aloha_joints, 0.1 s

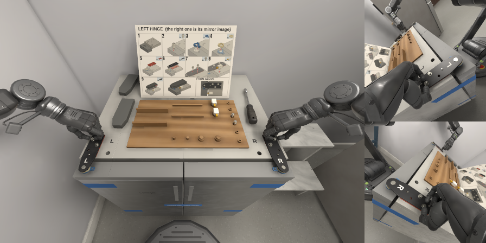R joints 95 72 -99 90 129 -71 -81, 436 -338 7, -1 4 -100, 0 100 4, 6, tips 17 32 106, 18 62 108, 7 43 74, -10 41 63, -22 39 59. L joints 103 69 -110 90 133 -69 -85, 437 332 6, -1 -3 -100, 4 100 -3, 7, tips 17 -31 107, 18 -63 108, 6 -44 74, -10 -40 65, -21 -39 59. Torso joints 223. Base. Head 0 43. Camera 129 0 466, 65 0 -76, 0 -100 0
[1.804, 1.212, -1.924, 1.570, 2.317, -1.206, -1.480, 0.07, 0.017, -0.031, 0.107, 0.018, -0.063, 0.108, 0.006, -0.044, 0.074, -0.010, -0.040, 0.065, -0.021, -0.039, 0.059, 1.652, 1.249, -1.721, 1.576, 2.252, -1.232, -1.422, 0.06, 0.017, 0.032, 0.106, 0.018, 0.062, 0.108, 0.007, 0.043, 0.074, -0.010, 0.041, 0.063, -0.022, 0.039, 0.059, 0.223, 0.000, 0.000, 0.000, 0.001, 0.751]

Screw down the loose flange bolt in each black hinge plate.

[1.839, 1.367, -1.953, 1.781, 2.131, -0.888, -0.995, 0.00, 0.017, -0.036, 0.107, 0.018, -0.058, 0.108, 0.006, -0.044, 0.074, -0.010, -0.040, 0.066, -0.021, -0.039, 0.059, 1.657, 1.085, -1.736, 1.404, 2.269, -1.535, -1.805, 0.00, 0.017, 0.036, 0.106, 0.018, 0.057, 0.108, 0.007, 0.043, 0.074, -0.010, 0.041, 0.065, -0.022, 0.039, 0.059, 0.223, 0.000, 0.000, 0.000, 0.001, 0.751]
